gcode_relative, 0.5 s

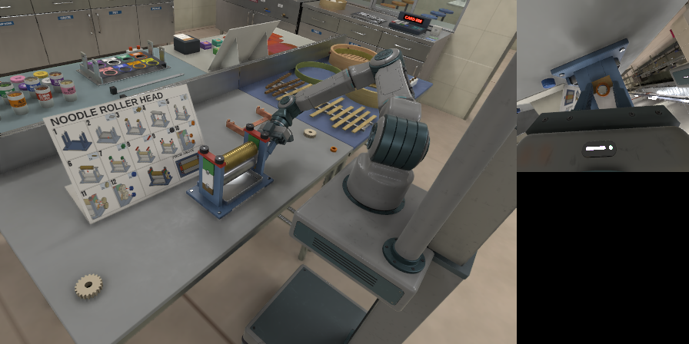R 456 -20 72, -15 86 -49, -95 1 31, 37. Base. Camera -50 713 717, 44 -64 -63, -76 -64 12

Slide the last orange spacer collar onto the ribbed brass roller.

G91 G1 X-0.5 Y-74.1 Z-0.3 A-8.5 B-7.3 C2.0 S57.7
